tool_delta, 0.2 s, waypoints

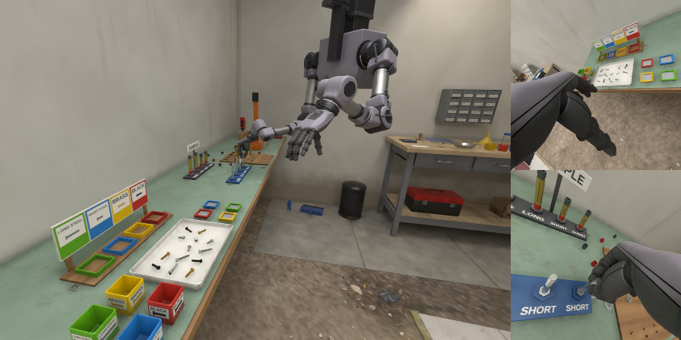R -68 384 1468, -3 100 2, -79 -4 62, 4, tips 15 35 124, 21 55 126, 5 55 124, -12 42 58, -28 39 52. L 161 181 739, 0 100 0, 88 0 47, 96, tips 15 12 123, 26 -105 124, 5 -106 125, -16 -106 122, -40 -102 103. Base. Camera 464, 1 31 95, 100 -2 0

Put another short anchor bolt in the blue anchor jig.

R499501505500500500496t501507498i500495498m500498499r500500500l500500500 B500500500
